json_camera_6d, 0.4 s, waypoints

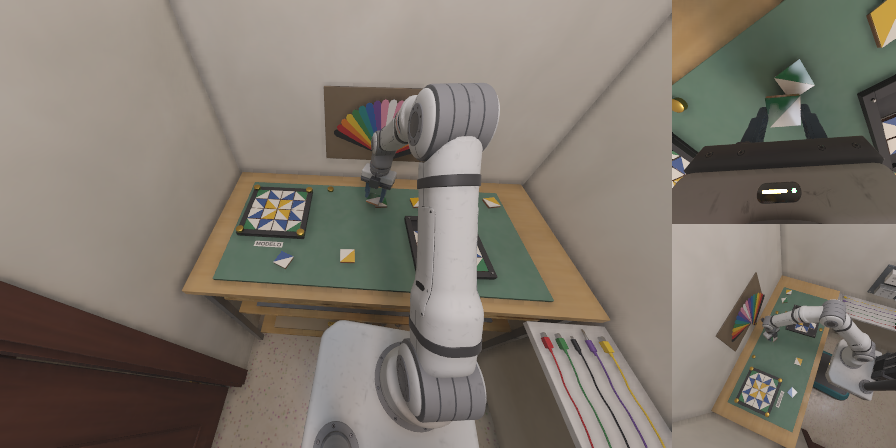R 146 -105 850, 0 62 78, 88 37 -29, 47. Base. Camera 672, 0 -62 -78
{"arm": {"position": [0.146, -0.105, 0.850], "rotation": [0.470, -0.690, 0.550, 0.883, 0.370, -0.290], "gripper": 0.047}, "base": [0.000, 0.000, 0.000]}

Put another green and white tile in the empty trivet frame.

{"arm": {"position": [0.263, -0.043, 0.801], "rotation": [0.149, -0.777, 0.612, 0.989, 0.116, -0.093], "gripper": 0.037}, "base": [0.000, 0.000, 0.000]}
